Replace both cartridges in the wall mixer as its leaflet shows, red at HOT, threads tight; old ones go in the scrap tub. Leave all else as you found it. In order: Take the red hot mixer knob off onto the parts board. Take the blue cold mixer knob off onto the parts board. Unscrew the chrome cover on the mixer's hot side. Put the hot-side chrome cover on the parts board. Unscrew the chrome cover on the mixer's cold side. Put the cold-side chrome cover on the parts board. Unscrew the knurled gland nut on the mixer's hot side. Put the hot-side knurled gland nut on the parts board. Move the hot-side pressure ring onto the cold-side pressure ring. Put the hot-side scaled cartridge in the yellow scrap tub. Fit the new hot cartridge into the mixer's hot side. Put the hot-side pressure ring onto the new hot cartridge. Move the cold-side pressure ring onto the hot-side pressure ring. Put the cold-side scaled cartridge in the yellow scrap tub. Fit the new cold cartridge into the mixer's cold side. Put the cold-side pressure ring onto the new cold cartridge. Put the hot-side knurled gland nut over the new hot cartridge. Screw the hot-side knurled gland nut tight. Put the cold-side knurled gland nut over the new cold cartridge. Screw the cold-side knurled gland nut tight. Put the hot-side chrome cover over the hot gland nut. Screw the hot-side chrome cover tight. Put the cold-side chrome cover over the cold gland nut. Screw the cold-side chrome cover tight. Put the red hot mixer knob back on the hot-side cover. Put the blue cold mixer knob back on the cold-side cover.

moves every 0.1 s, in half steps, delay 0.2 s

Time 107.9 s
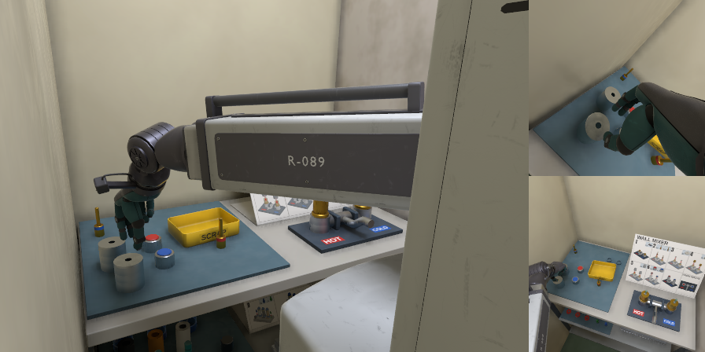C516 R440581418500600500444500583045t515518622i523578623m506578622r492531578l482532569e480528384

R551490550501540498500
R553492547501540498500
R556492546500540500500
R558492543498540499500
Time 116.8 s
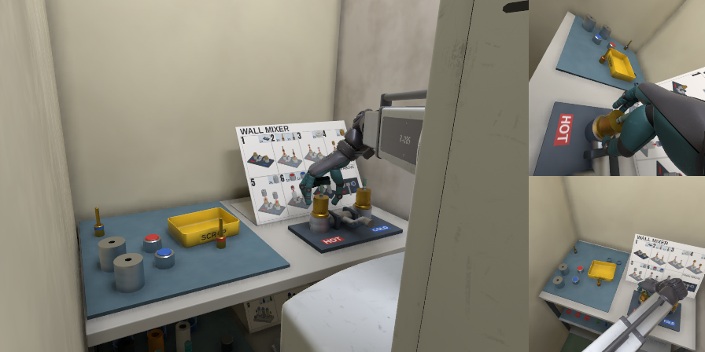C516 R542585481500600500400500508055t515513622i524582623m506583623r492530574l482531565e568532458

R499500502498568499500l500501502
R500500500500590500500r500501503l500501505
R498500499502604501500l500500504
R497500501503610499500
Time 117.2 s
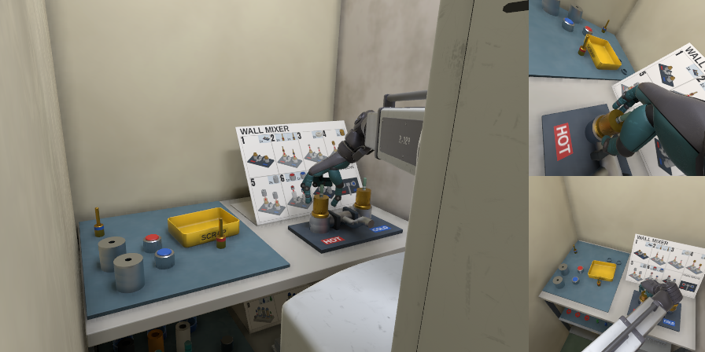C516 R542585482500600499415501552053t515514622i524581623m506581623r492531577l482532568e566532446

R496500502501612498500
R496498502501608498500
R498498503503606499500
R498500503501608498500
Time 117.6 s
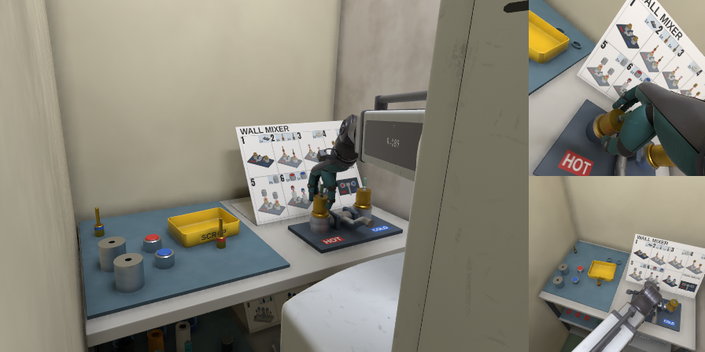C516 R542585481500600498477502597052t515514622i524581623m506581623r492532579l482532570e553532431

R498500503501610498500
R499498506502612497500
R501498506500612496500
R501500506499614497500
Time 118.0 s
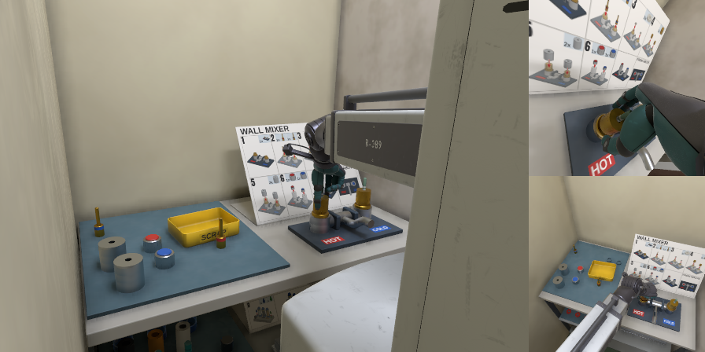C516 R542585482498600500553501585052t515514622i524581623m506581623r492532579l482532570e536532432

R502500504499614497500t500501500i500498500m500499500
R501500503497612498500t500504500i500494500m500495500
R501500503497610498500
R501500503497600498500i500495500m500495500
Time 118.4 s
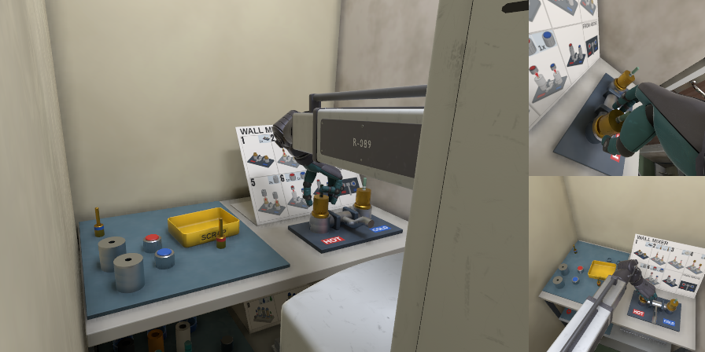C516 R542585482499600501598501519050t515515622i524580623m506580623r492532579l482532570e523532449

R501498503497584498500t500502500i500495500m500495500
R502498501498562499500m500495500
R502500501497540501500t500502500i500496500m500495500
Rt500503500i500496500m500495500
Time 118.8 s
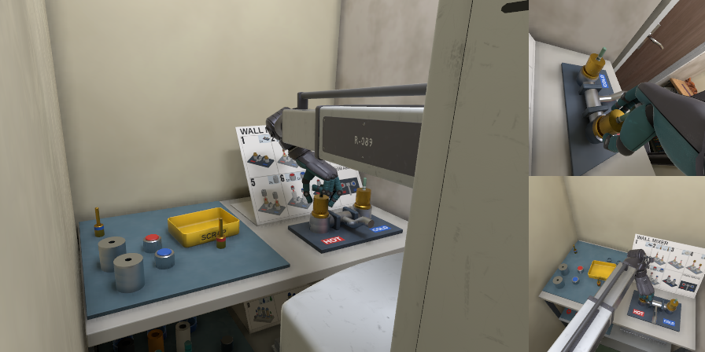C516 R542585482500600501593500464041t515518622i524574623m506574623r492532579l482532570e521532463

R499500502498500499500t500504500i500496500m500498500
R499500502500486500500t500505500i500496500m500501500
R499500502500476500500t500502500i499499500m500498500
R499500502500456500500t500507498i499496499m500494498r500499497l501500499
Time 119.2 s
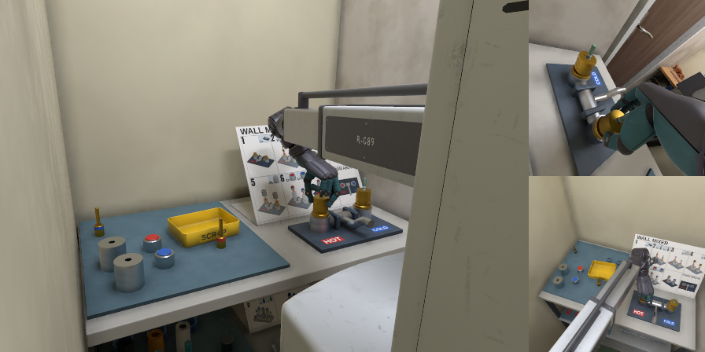C516 R542585482500600500589500455036t515520622i524570623m506571623r492532579l482532570e522533468

R497500501500434500500t500512497i499494499m500491498r500499496l501499496
R498500499500412500500t500513496i499492498m500491497l502499496
R498500499500398500500t500514496i499491498m500491497r500499496l502499496
R498500499500390500500t500515496m500490497r500499496l502499496
